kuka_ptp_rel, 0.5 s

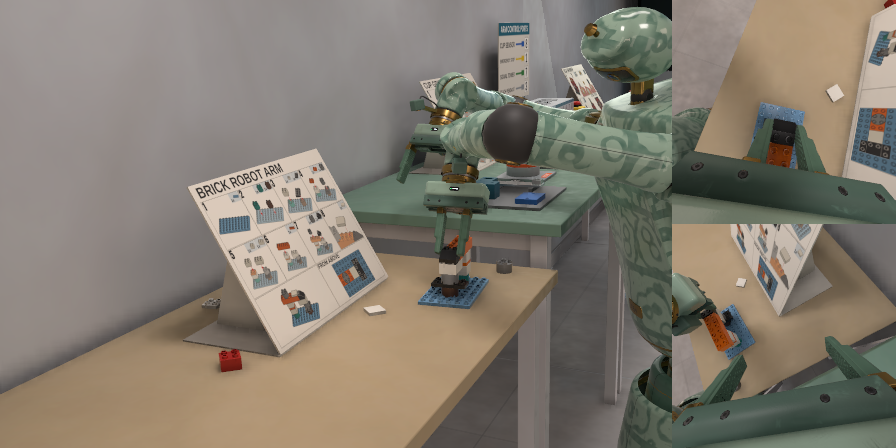R joints 121 70 -81 125 -106 82 -11, 534 -225 943, 41 40 -82, 70 -71 0, 109. L joints 125 1 -100 93 -137 133 107, 516 19 856, 21 42 -88, 91 -40 2, 30. Torso joints 133. Base. Camera 708 1354 1230, 1 -97 -23, -100 0 -5

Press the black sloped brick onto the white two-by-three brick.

R: PTP_REL {A1 0.01, A2 -0.05, A3 0.00, A4 -0.16, A5 0.05, A6 0.03, A7 -0.12}
L: PTP_REL {A1 -1.09, A2 0.03, A3 -0.20, A4 -0.01, A5 -0.44, A6 -0.69, A7 0.75}
L: GRIP(20.9)
